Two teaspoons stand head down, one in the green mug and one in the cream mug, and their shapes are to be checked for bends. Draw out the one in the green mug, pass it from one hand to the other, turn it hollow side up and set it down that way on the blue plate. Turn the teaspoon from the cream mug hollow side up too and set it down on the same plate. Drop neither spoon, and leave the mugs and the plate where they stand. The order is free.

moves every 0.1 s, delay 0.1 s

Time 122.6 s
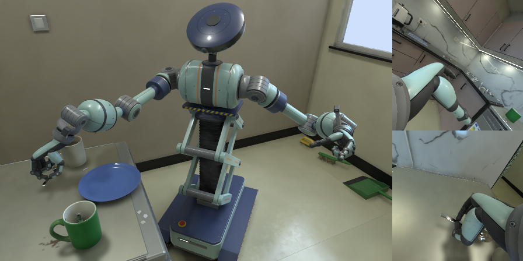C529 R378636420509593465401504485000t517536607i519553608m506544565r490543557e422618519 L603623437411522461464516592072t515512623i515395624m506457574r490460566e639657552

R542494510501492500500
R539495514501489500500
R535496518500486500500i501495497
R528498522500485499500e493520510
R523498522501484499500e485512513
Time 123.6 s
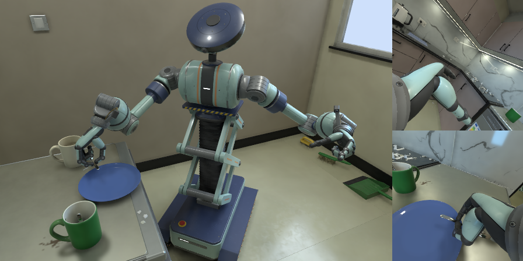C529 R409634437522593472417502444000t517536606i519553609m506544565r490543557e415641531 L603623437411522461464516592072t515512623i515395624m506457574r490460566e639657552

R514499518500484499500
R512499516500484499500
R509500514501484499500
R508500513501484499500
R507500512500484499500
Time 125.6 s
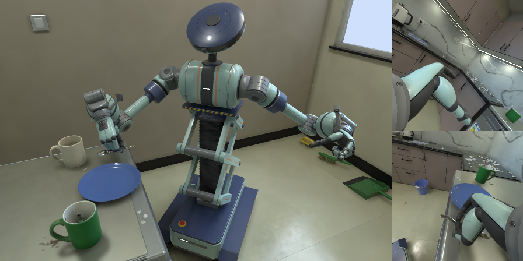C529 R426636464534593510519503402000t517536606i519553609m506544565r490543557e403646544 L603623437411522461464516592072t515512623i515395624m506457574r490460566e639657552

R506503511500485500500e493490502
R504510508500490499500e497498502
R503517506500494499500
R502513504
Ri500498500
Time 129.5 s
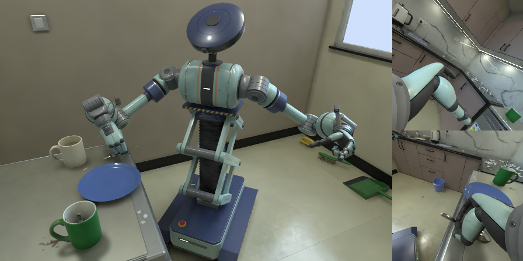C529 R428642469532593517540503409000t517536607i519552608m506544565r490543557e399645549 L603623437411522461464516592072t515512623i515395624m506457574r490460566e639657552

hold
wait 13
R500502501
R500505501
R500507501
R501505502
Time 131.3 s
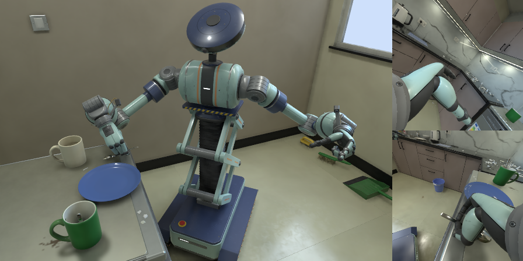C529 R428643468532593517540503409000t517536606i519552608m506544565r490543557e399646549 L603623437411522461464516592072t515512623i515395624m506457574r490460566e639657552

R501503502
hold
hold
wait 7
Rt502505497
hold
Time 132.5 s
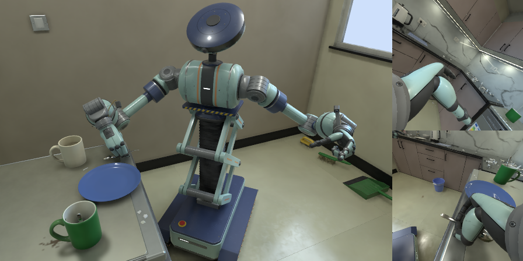C529 R428645469532593517540503409000t517536606i519553608m506544565r490543557e399647550 L603623437411522461464516592072t515512623i515395624m506457574r490460566e639657552

hold
hold
hold
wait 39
Ri501496498
hold
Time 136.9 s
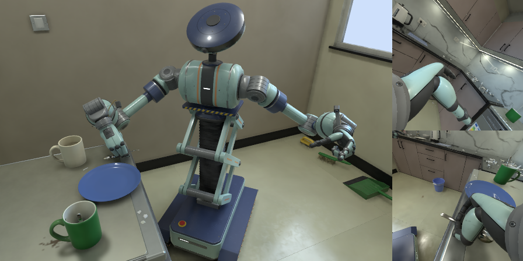C529 R428645469532593517540503409000t518536606i519553608m506544565r490543557e399647550 L603623437411522461464516592072t515512623i515395624m506457574r490460566e639657552

Rt500505498
hold
hold
hold
hold
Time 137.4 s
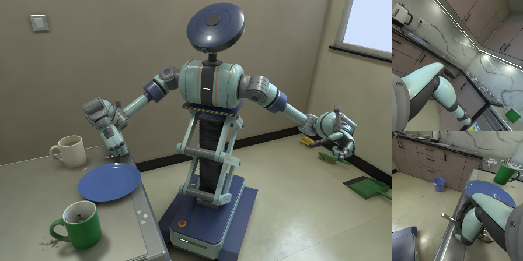C529 R428645469532593517540503409000t517536607i519552608m506544565r490543557e399647550 L603623437411522461464516592072t515512623i515395624m506457574r490460566e639657552

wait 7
Li502500500m500500504
Li504500500m499498520
Li507499500m499478541
Li507499500m500445543
Lm501447527
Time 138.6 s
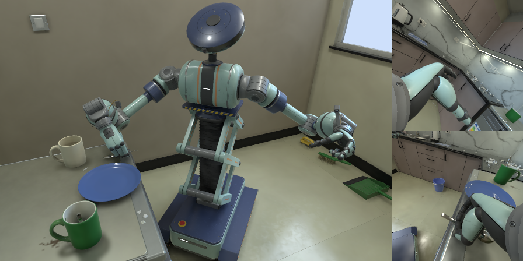C529 R428645469532593517540503409000t517536607i519552608m506544565r490543557e399647550 L603623437411522461464516592078t515512623i521394624m505445609r490460566e639657552

Lm501462508
Lm501483500
hold
Rt501504498i500498499 L499500502499500500500t500498501i500507502m500502500
Rt500501499i500499500 L489501503496501499500t500495502i500510502m500508500
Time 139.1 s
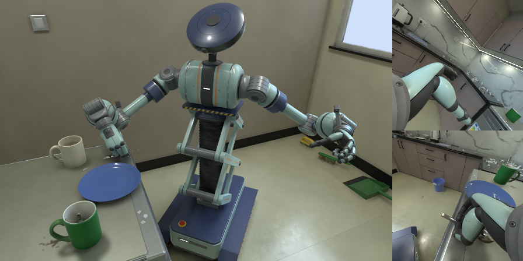C529 R428645469532593517540503409000t517536607i519552608m506544565r490543557e399647550 L603623437411522461464516592096t515512623i524394624m506394625r490460566e639657552

Rt500499500i500501500 L476502506491501497500t500492501i500512501m500510500
L462503508486502496500t500490501i500511500m500510500
R500497501t500499500i500501500 L454505510484502495500t500490500i500510500m500510500
R500488501t500498500i500501500 L450506510483503494500t500490500i500510500m500511500
R500477501t500497500i499504500m500500501r500499501 L450506511482503494500t500490500i500511500m500511500e485517492
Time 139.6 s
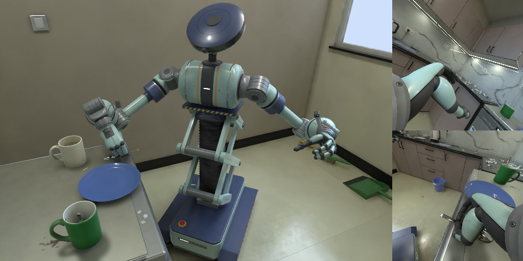C529 R428644468532593517540503409000t517535607i519553608m506544565r490543557e399646550 L586625440411520459468537587072t515499625i524413626m506410625r490460566e634664553

R498469502t500494500i499509499m500499505r500498504 L450505511482503495500t500489500i500511500m500511500
R495465503t500492501i499511500m500500506r500498506e495474489 L450506511482503495500t500490500i500511500m500511500
R485464507t500495501m500500502r500499506e488468497 L451506511482503494500t500490500i500511500m500511500
R474463512t500499499m500500505r500500504e482463504 L450506511482503494500t500490500i500506500
R467464515t500502499i499501500r500500503e483465508 L451506511482503494500t500490500i500504500m500505500
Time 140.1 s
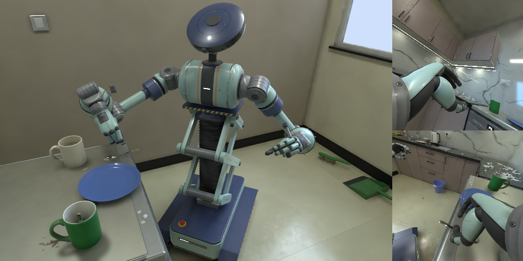C529 R422626471531593517541503409012t517527607i518565608m506544570r490540564e393632549 L556628445411515457479569569036t515481625i524431626m506429626r490460566e622676551

R464465516e485465508 L452506512482503494500t500498499i500503499m500503499
R464465516e487463508 L453506513482503494500t501488497i499508498m500509498r500500498
R466468516e490465507 L453506513482503494500t500498500i499500500m500502500r501500500
R472473514 L453505515482503494500t500497500i500501500m500501500
R481481511 L454505516482503494500t500490498i500503499m500504499r500499498
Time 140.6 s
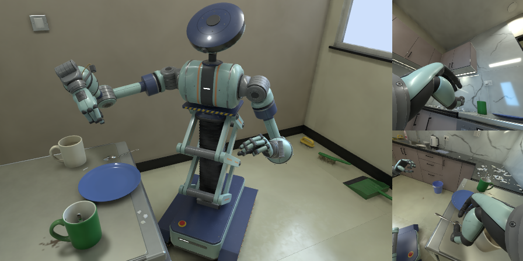C529 R404609479531593517541503409011t517529606i517565608m506543574r490540566e385615556 L531631452410511457490589544023t516473624i523435625m506434625r491460566e597690549

R491490506e502489495 L456505517482503494500t499501500i501498500m500498500r499500501e461511492
L456506517482502494500m500497501e478505490
L458506518482502494500e488502487
L459506519482503494500e491501485
L460506520482503494500t500501501e494500483
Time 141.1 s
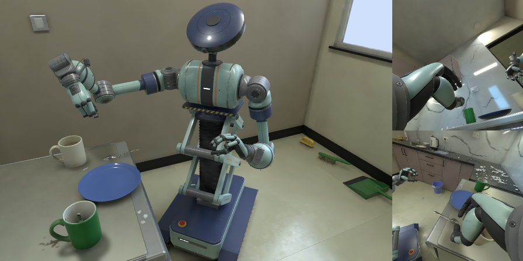C529 R402607480531593517541503409011t517529606i517566608m506543574r490540566e385613557 L507634461409506459501599513026t515473624i524433625m506433625r490460566e585693547

L460506521482502494500e494500481
L460505522482502494500e493500480
L460505523482503494500e489500480
L461505523482503494500e488499479
L461505523482503494500e487499478
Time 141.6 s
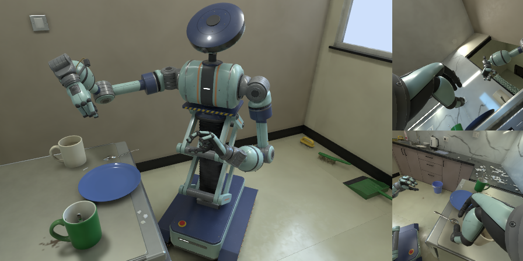C529 R402607480531594517541503409011t517529606i517566608m506543574r490540566e385613557 L488637471408503461510598484026t514474625i524433625m506433625r490460566e583693542

L460505522482502494500e488497473
L459505520483502494500e486496471
L457505514485502495500e477496472
L455505508488502496500e467497476
L456504500493502497500e461496479
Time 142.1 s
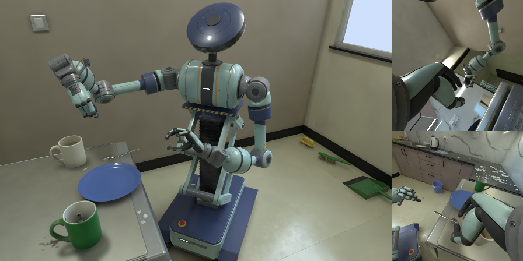C529 R402607480531594517541503409011t517529606i517566608m506543574r490540566e385613557 L465640480407500464517588455026t514474625i524433625m506433625r490460566e576692531

L460503494496501498500e461495482
L467502491
L475501493
L487500496
hold
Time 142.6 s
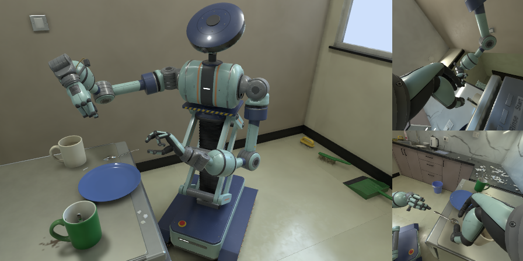C529 R402607480531594517541503409011t517529606i517566608m506543574r490540566e385613557 L447642477406500465519585450026t514474625i524433625m506433625r490460566e560690525

hold
hold
hold
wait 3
L501498502
hold
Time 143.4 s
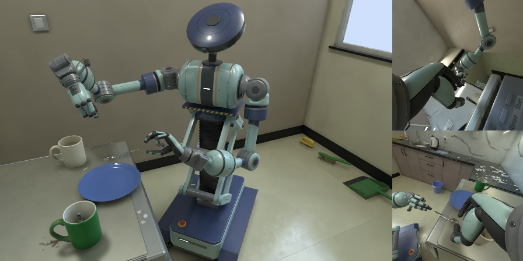C529 R402607480531593517541503409011t517529606i517566608m506543574r490540566e385613557 L447642477406500465519585451026t514474625i524433625m506433625r490460566e559690525

L501499501
hold
L495501499e493497492
L486503496499500499500e488494486
L480504493499499499500e485492483
L480502493e484490483
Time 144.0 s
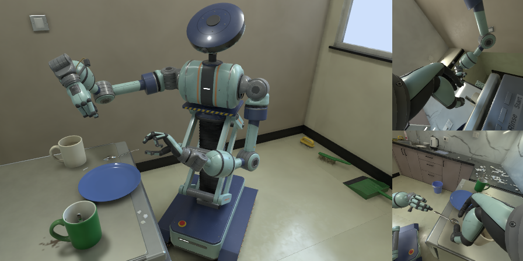C529 R402607480531594517541503409011t517529606i517566608m506543574r490540566e385613557 L445643476406501465519585450026t514474625i524433625m506433625r490460566e558689522

L482501494e484491485
L485499495e484492487
L489499497e487493490
hold
hold
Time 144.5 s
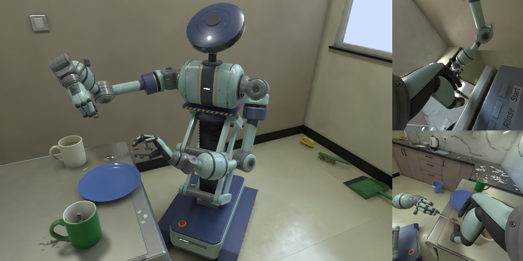C529 R402607480531593517541503409011t517529606i517566608m506543574r490540566e385613557 L436643472407501464520584450026t514474625i524433625m506433625r490460566e552686516

hold
hold
Lt501495500i500502501m500504500
Lt501494500i500504501m500505500
L500499501t500494500i500505500m500505500
Lt500495500i500507500m500505500
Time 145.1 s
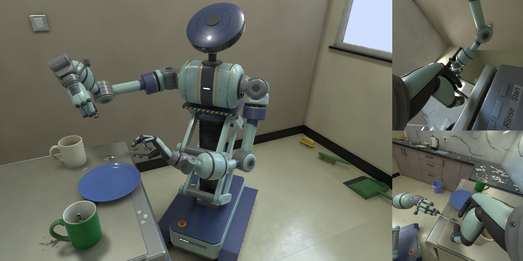C529 R402607480531593517541503409011t517529606i517566608m506543574r490540566e385613557 L435643472407501464520584450018t515469625i524436626m506437625r490460566e552686516

Lt500495500i500507500m500505500
L501499501t500495500i499506500m500505500
Lt500495500i499507500m500505500
Lt500495500i500507500m500505500
Lt500494500m500506500
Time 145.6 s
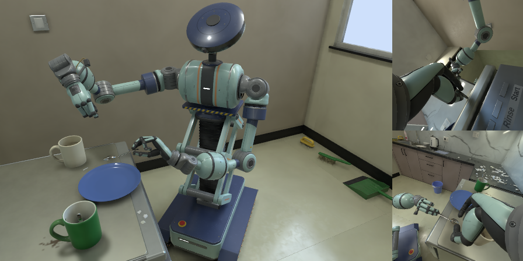C529 R402607480531593517541503409011t517529606i517566608m506543574r490540566e385613557 L435643472407501464520584450002t515462625i524446626m506444626r490460566e552686516

Lt500496499i500504499m500502499
Lt500492497i499505498m500504498r500500498
Lt501489495i498507497m500505497r501500497
Lt501490496
Li498505498m499505498r500500497
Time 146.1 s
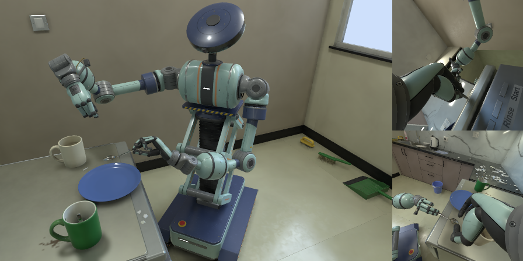C529 R402607480531593517541503409011t517529606i517566608m506543574r490540566e385613557 L435643472407501464520584450000t515458624i524451625m507447625r490460565e552686516

Lr500500497
Lr500500497
Lr500500497
L500496501m500504498r500499497
L500491501r500499497
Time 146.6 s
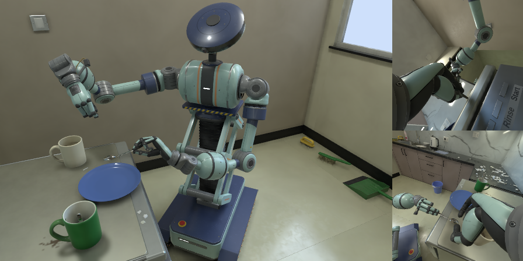C529 R402607480531593517541503409011t517529606i517566608m506543574r490540566e385613557 L435643472407501464520584450000t515458624i524451625m506448625r490460560e552686516

L499488501
L499487500r500499498
L499487500
L499487500r500499499
L500490501r500498499
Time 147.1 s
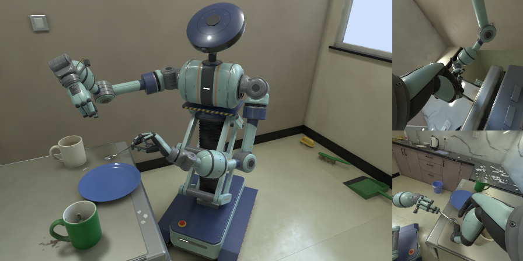C529 R402607480531593517541503409011t517529606i517566608m506543574r490540566e385613557 L434638472407501464520584450000t515458624i524451625m506448625r490458556e552684512

hold
hold
hold
L500494501
L499489501
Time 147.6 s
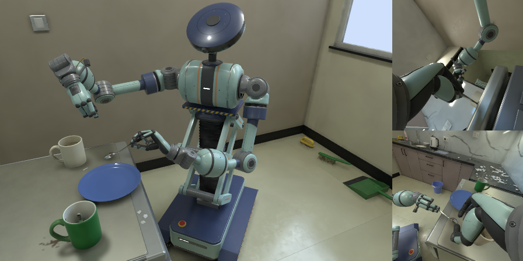C529 R402607480531593517541503409011t517529606i517566608m506543574r490540566e385613557 L434636472407501464520584450000t515458624i524451625m506448625r490456555e552683511

L499486501
L499486501
L499486500e496492487
L499488500
L500492501
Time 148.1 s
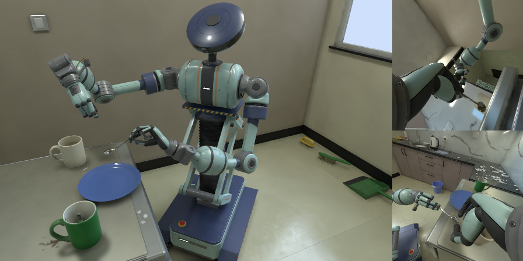C529 R402607480531594517541503409011t517529606i517566608m506543574r490540566e385613557 L433630472407501464520584450000t515458624i524451625m506448625r490456555e552681507

hold
hold
L501499501
L502498499
L505493491499497499500
